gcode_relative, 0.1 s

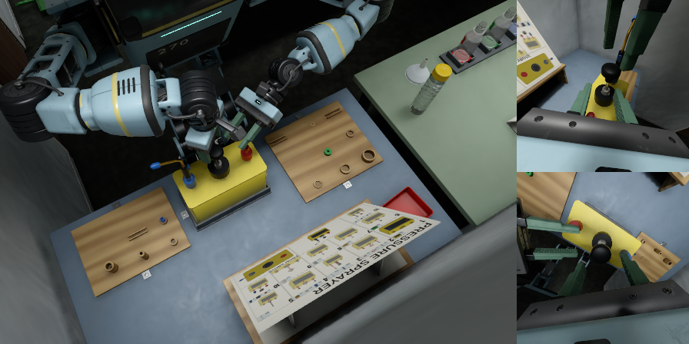R 470 -106 336, -1 1 -100, 70 -72 -2, 64. L 462 -39 291, 32 -87 -38, -95 -31 -8, 40. Base. Camera 895 -215 1141, -35 20 -92, 49 87 0

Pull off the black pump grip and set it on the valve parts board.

T1 G91 G1 X-0.2 Y0.0 Z-0.5
T2 G91 G1 X-0.9 Y-0.1 Z0.1 A0.1 B0.6 C0.1 S39.9
